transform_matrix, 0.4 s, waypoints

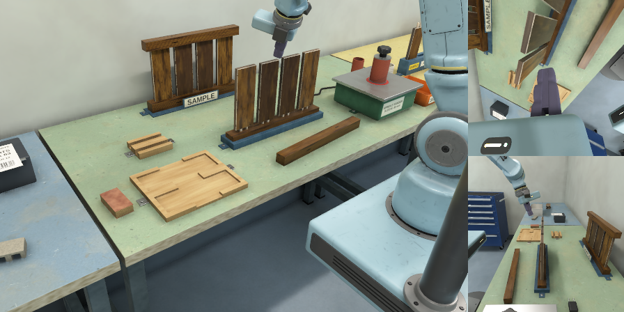R 534 -3 267, 35 -12 -93, -81 -54 -23, 0. Base. Camera -206 688 592, 67 -51 -53, -59 -81 2
matrix: 0.477 -0.806 0.351 0.534 -0.830 -0.544 -0.122 -0.003 0.290 -0.233 -0.928 0.267; gripper: 0.000
base: 0.000 0.000 0.000

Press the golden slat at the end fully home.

matrix: 0.316 -0.936 0.152 0.565 -0.938 -0.333 -0.101 0.025 0.145 -0.111 -0.983 0.263
